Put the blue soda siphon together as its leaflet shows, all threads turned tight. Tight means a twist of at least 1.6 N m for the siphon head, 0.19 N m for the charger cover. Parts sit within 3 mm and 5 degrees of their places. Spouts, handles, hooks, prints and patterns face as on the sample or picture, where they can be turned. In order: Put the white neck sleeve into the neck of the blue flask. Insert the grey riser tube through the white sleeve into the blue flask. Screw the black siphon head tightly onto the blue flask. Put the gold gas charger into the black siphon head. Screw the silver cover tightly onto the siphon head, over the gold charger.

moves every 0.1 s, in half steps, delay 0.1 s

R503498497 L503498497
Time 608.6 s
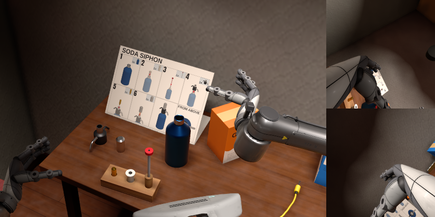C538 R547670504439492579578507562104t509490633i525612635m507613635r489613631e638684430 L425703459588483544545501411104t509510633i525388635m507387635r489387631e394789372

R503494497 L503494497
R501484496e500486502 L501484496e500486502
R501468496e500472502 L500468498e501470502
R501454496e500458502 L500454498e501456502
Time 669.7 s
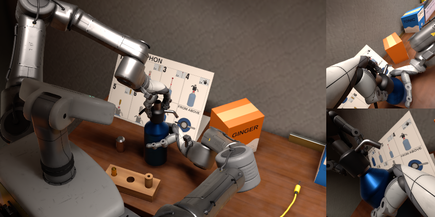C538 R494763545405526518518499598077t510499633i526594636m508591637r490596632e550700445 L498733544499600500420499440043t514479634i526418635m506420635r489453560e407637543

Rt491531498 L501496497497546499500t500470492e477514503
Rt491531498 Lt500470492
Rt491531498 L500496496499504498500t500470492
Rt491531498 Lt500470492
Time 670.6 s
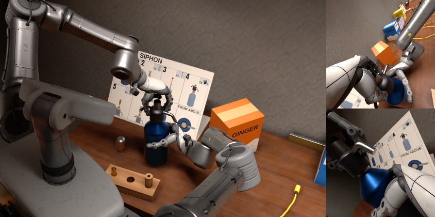C538 R495763546405526518518499598077t510499633i526594636m508591637r490596632e550699446 L498733544500600500407500464044t514479634i526418635m506420635r489453560e399639543

Rt491531498 L499494494t500501500i500499500m500499500
Rt491531498 L499492494
Rt491531498 L499488494500496500500i500499500m500499500
Rt491531498 L499476494500480500500t500500499i500499500
Rt491531498 L499466494500466500500t499503500i500496500m500497500
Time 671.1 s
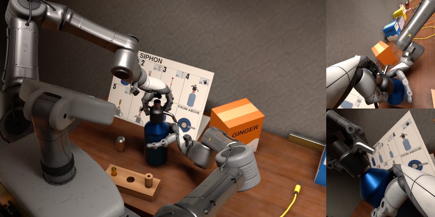C538 R495763545405526517518499598077t510499633i526594636m508591637r490596632e550699446 L498732544500600499408500462048t513481634i526417636m506418636r489453560e399638542

Rt491531498 L499460494501462502500t499507500i500493500m500493499r500502504
Rt491531498 L499468494501454502500t499509500i500491500m500490499r500503507
Rt491531498 L500482496503436501500m501493500r500503507e555470492
Rt491531498 L500494496503416501500i500498500r500501506e586472492
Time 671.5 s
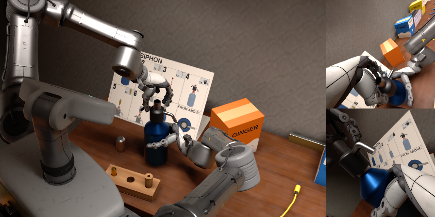C538 R495763545405526517518499598077t510499633i526594636m508591637r490596632e550699446 L498725544500600499424500436064t512489634i526408636m506409635r489456566e404633540

Rt491531498 L502498495503402501500
Rt491531498 L504498494501396502500r500500502e616482486
Rt491531498 L502498495501392502500r500500501
Rt491531498 L500496496501392502500
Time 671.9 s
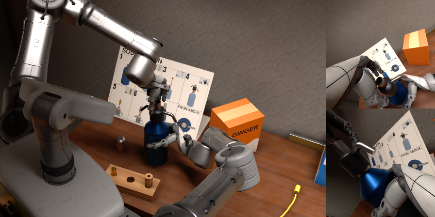C538 R495764545405526517518500598077t510499633i526594636m508591637r490596632e550699446 L498725543501600499482499402067t512491634i526407636m507407636r489457571e424628537

Rt491531498 L500498496501394502500e602510485
Rt491531498 L501498497501394502500
Rt491531498 L501500497501392502500
Rt491531498 L500500496501392502500
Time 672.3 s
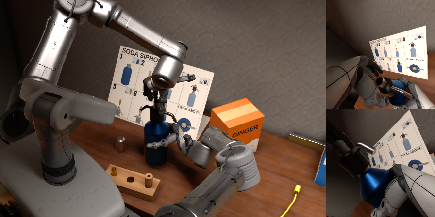C538 R495763545405526517518499598077t510499633i526594636m508591637r490596632e550699446 L499725544501600500546499411067t512491634i526407636m507407636r489457571e438630535

Rt491531498 L500500496499392503500e555540501
Rt491531498 L498500496499394503500
Rt491531498 L499500498500394500500
Rt491531498 L499498498500394500500
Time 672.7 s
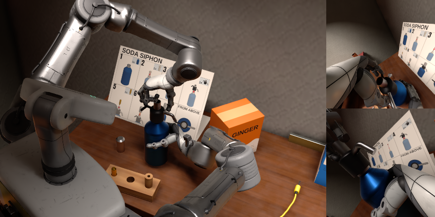C538 R495763545405526517518499598077t510499633i526594636m508591637r490596632e550699446 L499725544500600500597500477067t512491634i526407636m507407636r489457571e448639536

Rt491531498 L497498499500394500500e502544519
Rt491531498 L497500499500394500500
Rt491531498 L498500496499394498500
Rt491531498 L498498496499394498500e458526524
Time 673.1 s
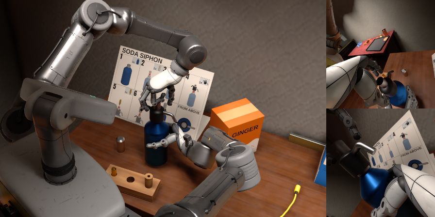C538 R495763545405526517518500598077t510499633i526594636m508591637r490596632e550699446 L499725544499600501587500550067t512491634i526407636m507407636r489457571e445646541

Rt491531498 L497498497499394498500
Rt491531498 L497498497499394498500
Rt491531498 L497498497499392498500e424504520
Rt491531498 L497498497499402498500
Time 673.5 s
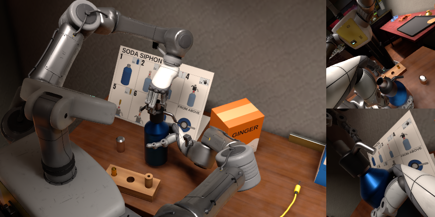C538 R495763545405526517518499598077t510499633i526594636m508591637r490596632e550699446 L499725544499600500529500596067t512491634i526407636m507407636r489457571e431647545

Rt491531498 L497498497501428497500
Rt491531498 L498504494501452497500
Rt491531498 L500512496501466497500
Rt491531498 L500516496499476498500
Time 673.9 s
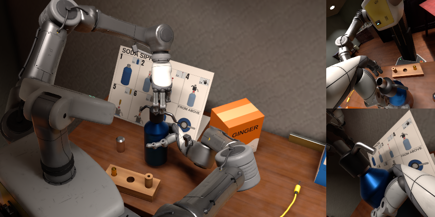C538 R495763545405526517518499598077t510499633i526594636m508591637r490596632e550699446 L498726544499600500482500598067t512491634i526407636m507407636r489457571e421646546

Rt491531498 L498510496
Rt491531498
Rt491531498
Rt491531498
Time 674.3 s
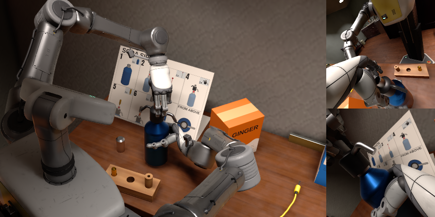C538 R495763545405526517518500598077t510499633i526594636m508591637r490596632e550699446 L498728544500600500474500597067t512491634i526407636m507407636r489457571e419647547

Rt491531498 L500502496t501496500i500502500m500503500
Rt491531498 L499512498t501494501i500504500m500505500
Rt491531498 L500522500499500498500i500504500m500505500
Rt491531498 L499522498t501496500i500505500m500505500
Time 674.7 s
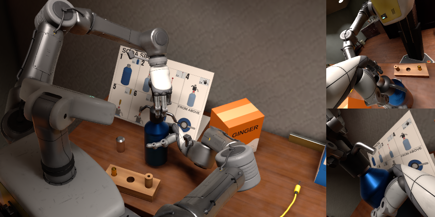C538 R495763545405526517518499598077t510499633i526594636m508591637r490596632e550699446 L498730544500600499474501597058t513486634i526411636m507412636r489457571e420648547

Rt491531498 L498516496t501497500i500505500m500505500
Rt491531498 L498506494t501497500i500505500m500506500
Rt491531498 Lt501496500i500505500m500506500
Rt491531498 Lt501496500i500505500m500500499
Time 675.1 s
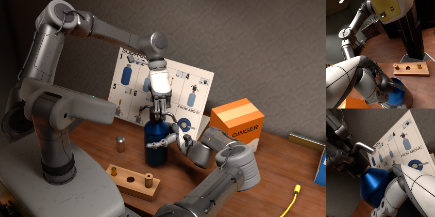C538 R495763545405526517518500598077t510499633i525594636m508591637r490596632e550699446 L498733544501600499474501597048t513482634i526417636m507418636r489457571e420650548

Rt491531498 Lt501496500i500502500
Rt491531498 L499498498t500492499i499504499m500506499
Rt491531498 L499498498500508500500t501481496i499510498m500512498r500500497
Rt491531498 L500498496502532499500t502471492i498517497m499516496
Rt491531498 L500498496502560499500t502471492r500500497
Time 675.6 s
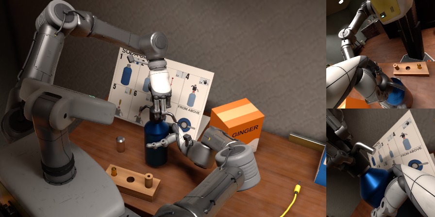C538 R495763546405527517518500598077t510499633i525594636m508591637r490596632e550699446 L498733545501600499478501598045t514479634i526418635m507418635r489457569e422650548

Rt491531498 L502498495503590501500t502471492i499517496m500517495r500500497e593510489
Rt491531498 L502498495503608501500t502471492r500500497
Rt491531498 L504496494503616501500t502471492r500499497
Rt491531498r501495500 L502498495503618501500t502471492i498517497r500499497
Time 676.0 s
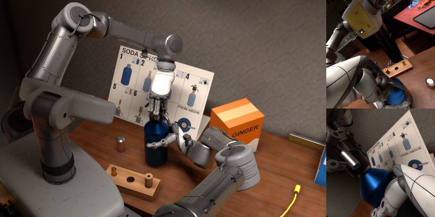C538 R495764546405527517518500598077t510500633i525594636m508592637r490596632e550699446 L499733545502600499541500591044t514479634i526419635m507419635r489457565e438651545

Rt491531498 L500496496503618501500t502471492r500499497e578488469
Rt491531498 L498496494503618501500t502471492i498516497r500499497
Rt491531498 L499496494503618501500t502471492
Rt491531498 L500496496503618501500t502471492r500499499e532466473
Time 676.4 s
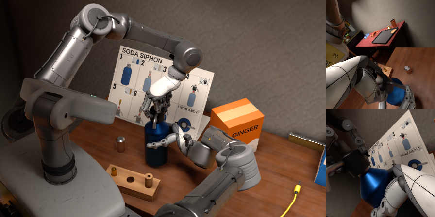C538 R495764546405526517518500598077t510500633i525594636m508592637r490596632e550699446 L499733544502600499595499532044t514479634i526419635m507419635r489455561e448646540

Rt491531498 L500496496504618500500t502471492r500498499
Rt491531498r500495500 L499498494504618500500t502470492
Rt491531498 L498498494503618501500t502470492e484460487
Rt491531498 L498496496503616501500t502470492
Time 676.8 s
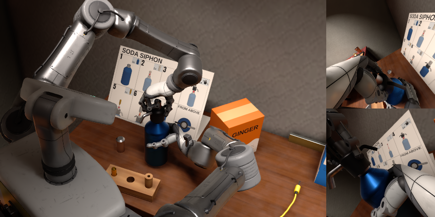C538 R495764545405526517518500598077t510500633i525594636m508592637r490596632e550699446 L499733544501600499587499451044t514479634i526419635m507419635r489453560e448637536

Rt491531498 L498496496502616499500t502470492
Rt491531498 L498496496502616499500t502470492
Rt491531498 L497498497502616499500t502470492e425480512
Rt491531498 L498498496502616499500t502470492
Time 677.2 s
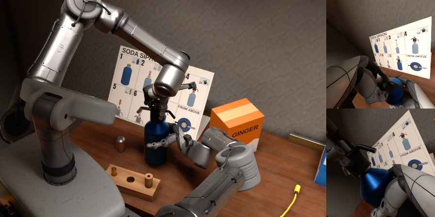C538 R495763545405526517518500598077t510500633i525594636m508592637r490596632e550699446 L499733544501600499523499403044t514479634i526419635m507419635r489453560e434631537

Rt491531498 L498498494502614499500t501470492
Rt491531498 L498498496502616499500t501470492e392510518
Rt491531498 L497498497502616499500t501470492
Rt491531498 L497498497499608498500t501470492
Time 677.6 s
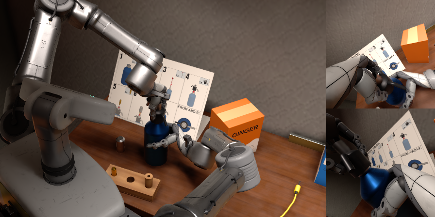C538 R495764545405526518518499598077t510499633i525594636m508592637r490596632e550700446 L498734544500600500445500417044t514479634i526419635m507419635r489453560e413632540

Rt491531498 L497498497499590498500t501470492e422538516
Rt491531498 L500498500498564496500t501470492e444544517
Rt491531498 L502498499498532496500t501470492
Rt491531498 Lt501470492
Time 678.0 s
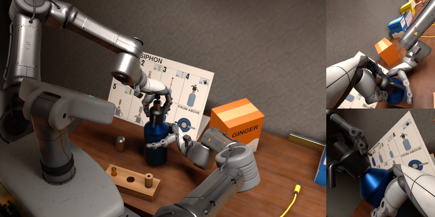C538 R495763546405526518518499598077t510499633i526594636m508592637r490596632e550700445 L498734544500600500409500460044t514479634i526419635m507419635r489453560e401638542

Rt491531498 Lt501470492
Rt491531498 Lt501470492
Rt491531498 Lt501470492
Rt491531498 Lt501470492
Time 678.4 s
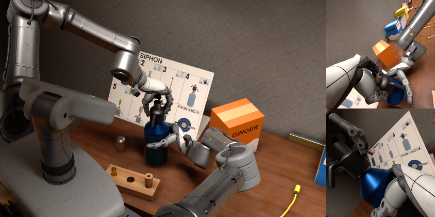C538 R495763545405526518518499598077t510499633i526594636m508592637r490596632e550699446 L498734544501600500408500461044t514479634i526419635m507419635r489453560e401638542

Rt491531498 L498498496t501470492
Rt491531498 L498498496t501470492
Rt491531498 Lt501470492
Rt491531498 Lt501470492
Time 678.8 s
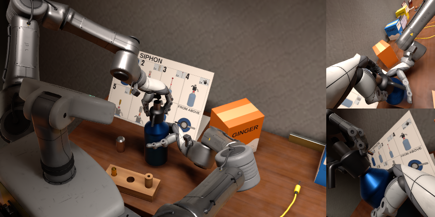C538 R495763545405526518518499598077t510499633i526594636m508592637r490596632e550699446 L498734544501600499408500460044t514479634i526419635m507419635r489453560e400638542

Rt491531498 Lt501470492
Rt491531498 Lt500474493i499513497m499514496
Rt491531498 Lt500489498i500506499m500506499
Rt491531498 L500496496t500501500i500499500m501500500
Rt491531498 Lm500499500
Rt491531498 L499494494i500499500m500499500
Rt491531498 L498482494t500499500i500499500m500499500
Rt491531498 L498468494t500501500i500498500m500498500
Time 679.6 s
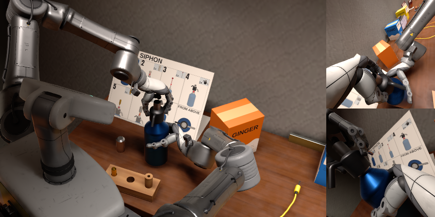C538 R495763545405526517518499598077t510499633i526594636m508591637r490596632e550699446 L498732544501600499408500461048t513482634i526417635m507417636r489453560e400638542

Rt491531498 L498462494t499506500i500495500m500494500r500501502
Rt491531498 L498466494502498499500t499508500i500492500m500492500r500503506
Rt491531498 L499478492501474502500t499508500i500492500m500492500r500503507e509500501
Rt491531498 L499490494499442503500r500502507
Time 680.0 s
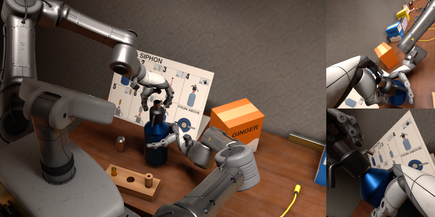C538 R495763545405526517518499598077t510499633i526594636m508592637r490596632e550699446 L498726544501600500411501455064t512489634i526409636m507409635r489456566e397636541

Rt491531498 L502496495500414500500m500498500r500501505
Rt491531498r499495500 L505496496502398499500r500500503
Rt491531498 L504496494503390501500e616476492
Rt491531498 L502498495501388502500r500500501
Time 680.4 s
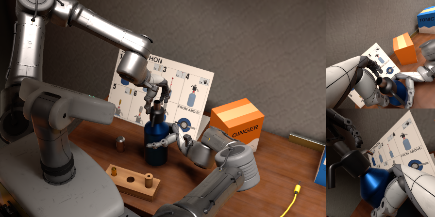C538 R495763545405526517518499598077t510499633i526594636m508591637r490596632e550699446 L498726544501600499458499409068t512491634i526407635m507407635r489457571e413632540

Rt491531498 L502498495501388502500
Rt491531498 L500498496501390502500e613502484
Rt491531498 L500498496501390502500
Rt491531498 L500498496501390502500
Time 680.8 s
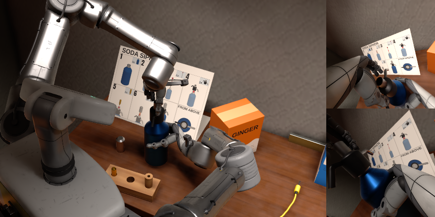C538 R495763545405526517518500598077t510499633i526594636m508591637r490596632e550699446 L498726544502600499534499406068t512491634i526407635m507407635r489457571e434631537

Rt491531498 L500500496499390503500e577532493
Rt491531498 L501500497499390503500e568528491
Rt491531498 L501498497499388503500
Rt491531498 L498498496498390501500
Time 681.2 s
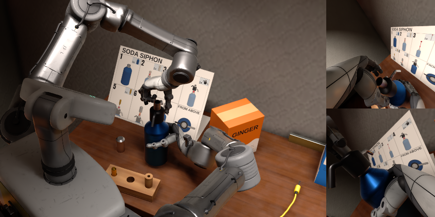C538 R495763545405526517518500598077t510499633i526594636m508591637r490596632e550699446 L499726544501600500590499457068t512491634i526407635m507407635r489457571e446636536

Rt491531498 L498498496498390501500e523544512
Rt491531498 L497500499500390500500
Rt491531498 L499500498500390500500
Rt491531498 L497500497498392501500
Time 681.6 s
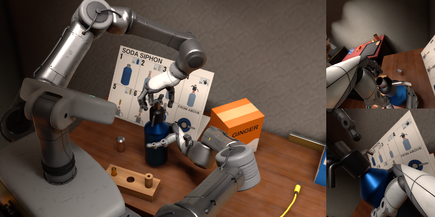C538 R495763545405526517518499598077t510499633i526594636m508591637r490596632e550699446 L499726544501600500594499533068t512491634i526407635m507407635r489457571e447644539

Rt491531498 L497498497497392499500
Rt491531498 L497498499499390498500
Rt491531498 L497498497499390498500
Rt491531498 L497498497499390498500
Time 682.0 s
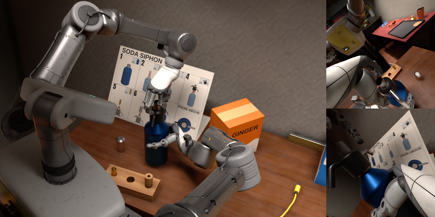C538 R495763546405526517518500598077t510499633i526594636m508591637r490596632e550699446 L499726545500600500545499589068t512491634i526407635m507407635r489457571e436649545

Rt491531498r500495500 L496498495499390498500
Rt491531498 L496498495499390498500e409494511
Rt491531498 L498498494497408499500
Rt491531498 L498498496498436496500
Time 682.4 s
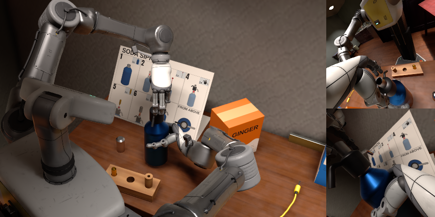C538 R494763545405526517518499598077t510499633i526594636m508591637r490596632e550699446 L498726545500600500473500596068t512491634i526407635m507407635r489457571e418647547

Rt491531498 L500498496499458498500
Rt491531498 L500500496499470498500
Rt491531498 L500498496499482498500
Rt491531498
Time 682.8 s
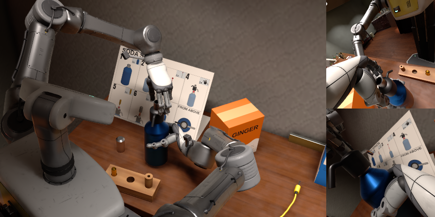C538 R495763545405526517518500598077t510499633i526594636m508591637r490596632e550699446 L498726545500600499452501588068t512491634i526407635m507407635r489457571e411647547

Rt491531498 L498496494
Rt491531498 L498498494
Rt491531498 Li500501500m500501500
Rt491531498 L500514496503500501500t501497500i500504500m500504500
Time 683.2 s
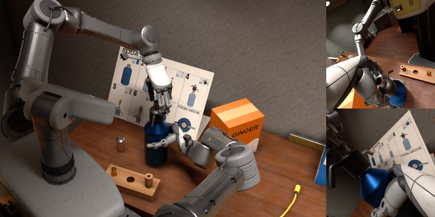C538 R495763545405526517518499598077t510499633i526594636m508591637r490596632e550699446 L498726544501600499451501587068t512491634i526407635m507407635r489457571e411647547

Rt491531498 L502534495t501496500i500505500m500505500
Rt491531498 L501538493t501496500i500505500m500505500
Rt491531498 L500528496t501496500i500505500m500505500
Rt491531498 L498514496t501496500i500505500m500505500
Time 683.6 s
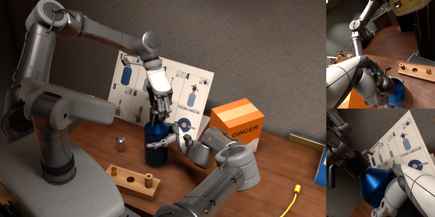C538 R495763545405526517518500598077t510499633i526594636m508591637r490596632e550699446 L498732544500600500451500587058t512487634i526413635m507413636r489457571e412649548

Rt491531498 Lt501496500i500505500m500505500
Rt491531498 Lt501496500i500505500m500505500
Rt491531498 Lt501496500i500505500m500502500
Rt491531498 Lt501496500i499500500m500500499
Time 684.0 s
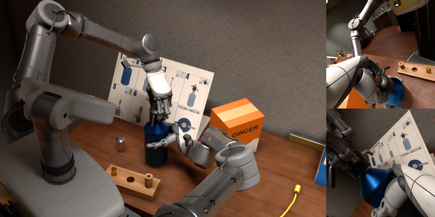C538 R495763545405527517518500598077t510500633i526594636m508592637r490596632e550699446 L498734544500600500451500587048t513482634i526418636m507418636r489457571e412650548

Rt491531498 Lt501490499i499506499m500506498r500500499
Rt491531498 L500496496500518500500t502473494i498515497m499515496r500500497
Rt491531498 L500496496500542500500t504459487i498523495m499522493
Rt491531498 L502498495501570502500t504457485i498524494m499522492r500500497e578514499
Rt491531498 L502498495501590502500t504456484i497525493m500523492r500500497
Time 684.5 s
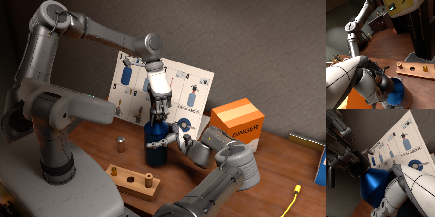C538 R495763546405527517518500598077t510500633i526594636m508592637r490596632e550699446 L498734544501600500469500595043t514479634i526420635m506420635r489457568e419652548

Rt491531498 L502496495503600501500t504456484r500500497
Rt491531498 L500496496503604501500t504457484r500499497
Rt491531498 L500496496501606502500t504457484r500499497e597504478
Rt491531498 L500496496501604502500t504457484r500499497
